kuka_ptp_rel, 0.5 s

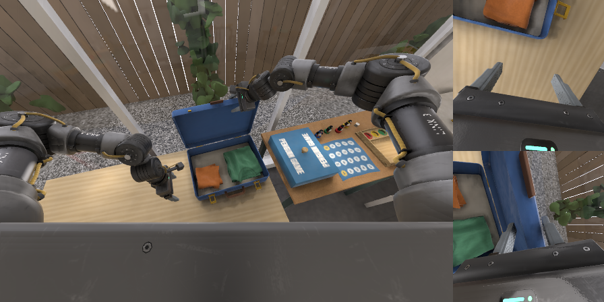R joints 88 21 -103 83 -35 -8 37, 679 -29 358, 43 51 -75, 78 21 59, 50. L joints 72 42 -113 127 -60 -31 94, 336 231 184, 3 -13 -99, -96 -28 1, 96. Torso joints 939. Base. Head 0 58. Camera 119 0 840, 53 0 -85, 0 -100 0

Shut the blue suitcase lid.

R: PTP_REL {A1 -1.29, A2 7.30, A3 -0.82, A4 16.96, A5 2.70, A6 -11.70, A7 1.27}
R: GRIP(50.3)
L: PTP_REL {A1 0.33, A2 0.03, A3 0.03, A4 0.38, A5 -0.28, A6 0.15, A7 0.43}
SET_torso({t1 -2.4})
